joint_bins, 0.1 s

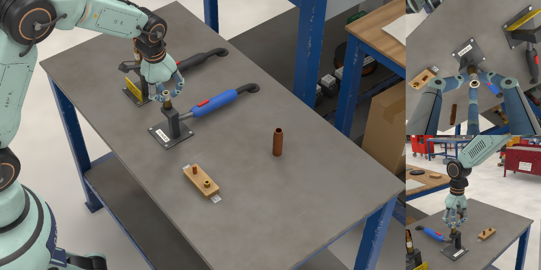R joints -30 14 108 -4 42 -17, 404 244 962, 10 10 -99, 65 75 14, 23, tips 0 -18 146, 17 10 146, -18 10 146. Torso joints 233. Base. Camera 323 -964 2081, 10 67 -73, 98 -19 -5

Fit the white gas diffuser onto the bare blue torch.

128 126 125 128 134 116 58 128 128 128 127 128 128 129 127 128 128 128 128 128
